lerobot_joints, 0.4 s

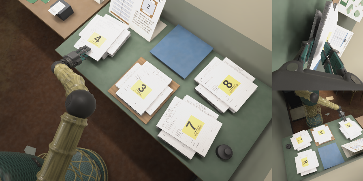R joints 108 -14 55 87 40 67 31, 809 357 83, 90 12 -42, 42 6 91, 34. Torso joints 619. Base. Camera 568 -406 1160, 22 28 -93, 67 -74 -7
{"j1.pos": 108.3, "j2.pos": -14.1, "j3.pos": 54.9, "j4.pos": 86.8, "j5.pos": 39.8, "j6.pos": 67.2, "j7.pos": 30.6, "grip.pos": 30, "t1.pos": 618.5, "forward.pos": 0.0, "left.pos": 0.0, "turn_left.pos": 0.0}

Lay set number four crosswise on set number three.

{"j1.pos": 108.3, "j2.pos": -14.1, "j3.pos": 54.9, "j4.pos": 86.9, "j5.pos": 39.7, "j6.pos": 67.3, "j7.pos": 30.8, "grip.pos": 0, "t1.pos": 618.5, "forward.pos": 0.1, "left.pos": 0.0, "turn_left.pos": 0.0}
